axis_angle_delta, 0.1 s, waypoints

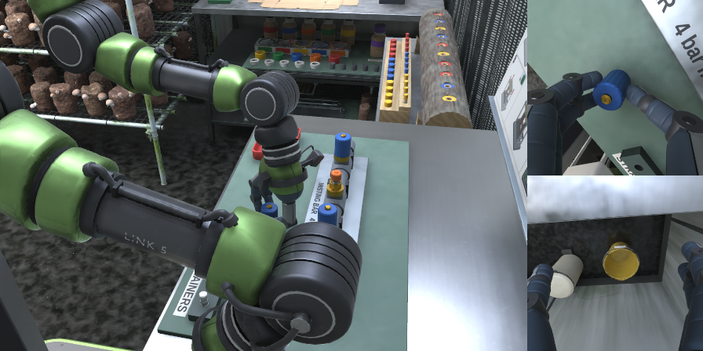R 625 -271 88, 0 0 -100, 100 0 0, 126, tips 0 -75 146, 12 74 147, -12 74 147. L 571 125 40, -24 25 -94, 65 -67 -35, 23, tips 0 19 145, 12 -21 146, -12 -21 146. Base. Camera 728 -549 617, -20 79 -58, 98 21 -4

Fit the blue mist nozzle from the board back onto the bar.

right position: -0.1 0.0 0.0; rotation: -0.30 -0.95 0.01 0.1
left position: 0.0 0.0 0.6; gripper: 0.8; thumb: 0.0 -0.9 -0.3; index: 0.0 0.7 -0.2; middle: 0.0 0.7 -0.2
base: 0.0 0.0 0.0
